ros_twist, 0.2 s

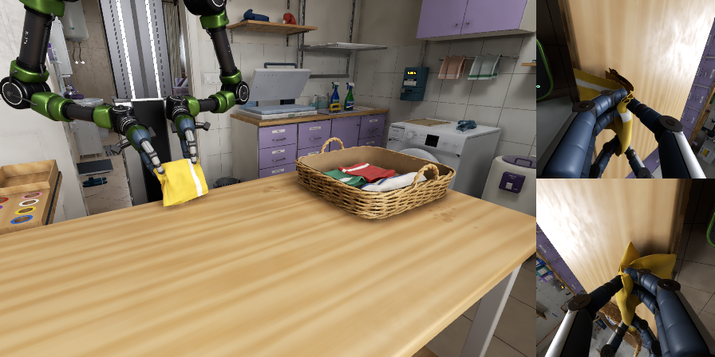R 356 -62 987, 59 28 -76, -80 8 -59, 0, tips 0 -8 146, 12 6 147, -12 7 148. L 356 42 1001, 59 -3 -80, 80 -8 59, 0, tips 0 8 146, 12 -6 148, -12 -7 148. Base. Camera 1187 -195 1263, -79 49 -36, 53 85 0

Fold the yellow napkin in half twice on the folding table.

right_twist: {linear: {x: 0.022, y: 0.000, z: 0.012}, angular: {x: -0.06, y: 0.49, z: 0.07}}
right_gripper: {position: 0.000}
right_thumb: {thumb_x: 0.000, thumb_y: 0.000, thumb_z: 0.000}
right_index: {index_x: 0.000, index_y: 0.000, index_z: 0.000}
right_middle: {middle_x: 0.000, middle_y: 0.000, middle_z: 0.000}
left_twist: {linear: {x: 0.023, y: 0.004, z: 0.003}, angular: {x: -0.05, y: 0.53, z: 0.05}}
left_gripper: {position: 0.000}
left_thumb: {thumb_x: 0.000, thumb_y: 0.000, thumb_z: 0.000}
left_index: {index_x: 0.000, index_y: 0.000, index_z: 0.000}
left_middle: {middle_x: 0.000, middle_y: 0.000, middle_z: 0.000}
cmd_vel: {linear: {x: 0.000, y: 0.000}, angular: {z: 0.00}}
